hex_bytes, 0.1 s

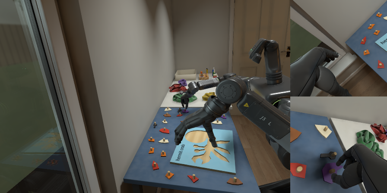R 279 592 1439, 0 100 0, -41 0 91, 11, tips 15 28 124, 15 65 125, 6 43 74, -10 40 66, -21 39 60. L 140 357 544, 0 100 0, 89 0 -45, 96, tips 15 12 123, 21 -106 124, 4 -106 125, -13 -107 122, -28 -104 102. Base. Camera 639, -3 30 95, 99 11 0

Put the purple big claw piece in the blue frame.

7FF801843800800800E2D800800800800800800800800800800800800800800800800800800800800800000800800800800800800800800800800800800800800800800800800
